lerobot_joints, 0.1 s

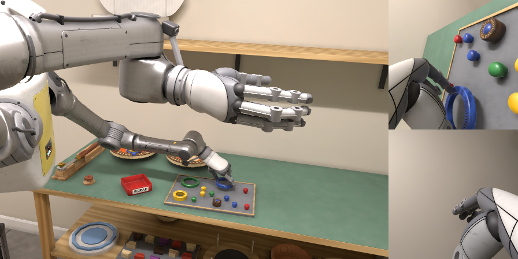R joints 14 118 11 128 -138 80 5, 552 -478 636, 100 -1 0, -1 -99 -13, 104, tips 9 -10 133, 25 112 135, 7 113 135, -11 113 131. L joints 33 34 -36 82 33 -43 -27, 771 261 46, 44 26 -86, -57 82 -4, 53, tips 11 -4 134, 16 -99 136, 7 -47 70, -11 -45 61. Torso joints 847. Base. Camera 285 -930 749, 26 90 -34, 96 -26 4
{"right_j1.pos": 14.0, "right_j2.pos": 118.4, "right_j3.pos": 10.7, "right_j4.pos": 128.4, "right_j5.pos": -138.0, "right_j6.pos": 79.7, "right_j7.pos": 4.5, "right_grip.pos": 100, "right_thumb_x.pos": 8.8, "right_thumb_y.pos": -9.9, "right_thumb_z.pos": 133.1, "right_index_x.pos": 24.9, "right_index_y.pos": 112.2, "right_index_z.pos": 134.9, "right_middle_x.pos": 6.5, "right_middle_y.pos": 112.7, "right_middle_z.pos": 135.3, "right_ring_x.pos": -11.4, "right_ring_y.pos": 113.1, "right_ring_z.pos": 131.3, "left_j1.pos": 32.5, "left_j2.pos": 33.6, "left_j3.pos": -35.8, "left_j4.pos": 82.0, "left_j5.pos": 33.5, "left_j6.pos": -43.5, "left_j7.pos": -26.7, "left_grip.pos": 51, "left_thumb_x.pos": 10.9, "left_thumb_y.pos": -3.6, "left_thumb_z.pos": 133.8, "left_index_x.pos": 16.3, "left_index_y.pos": -98.5, "left_index_z.pos": 135.8, "left_middle_x.pos": 6.6, "left_middle_y.pos": -47.4, "left_middle_z.pos": 69.7, "left_ring_x.pos": -11.0, "left_ring_y.pos": -45.1, "left_ring_z.pos": 61.2, "t1.pos": 847.3, "forward.pos": 0.0, "left.pos": 0.0, "turn_left.pos": 0.0}

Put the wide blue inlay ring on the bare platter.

{"right_j1.pos": 14.0, "right_j2.pos": 118.4, "right_j3.pos": 10.8, "right_j4.pos": 128.4, "right_j5.pos": -138.0, "right_j6.pos": 79.7, "right_j7.pos": 4.5, "right_grip.pos": 100, "right_thumb_x.pos": 8.8, "right_thumb_y.pos": -9.9, "right_thumb_z.pos": 133.1, "right_index_x.pos": 24.9, "right_index_y.pos": 112.2, "right_index_z.pos": 134.9, "right_middle_x.pos": 6.5, "right_middle_y.pos": 112.7, "right_middle_z.pos": 135.4, "right_ring_x.pos": -11.4, "right_ring_y.pos": 113.0, "right_ring_z.pos": 131.4, "left_j1.pos": 31.9, "left_j2.pos": 36.5, "left_j3.pos": -33.8, "left_j4.pos": 86.7, "left_j5.pos": 33.3, "left_j6.pos": -47.3, "left_j7.pos": -24.0, "left_grip.pos": 37, "left_thumb_x.pos": 10.9, "left_thumb_y.pos": -14.6, "left_thumb_z.pos": 133.8, "left_index_x.pos": 16.6, "left_index_y.pos": -87.7, "left_index_z.pos": 136.4, "left_middle_x.pos": 6.6, "left_middle_y.pos": -47.8, "left_middle_z.pos": 68.6, "left_ring_x.pos": -11.0, "left_ring_y.pos": -46.5, "left_ring_z.pos": 60.3, "t1.pos": 847.3, "forward.pos": -0.1, "left.pos": 0.2, "turn_left.pos": 0.0}
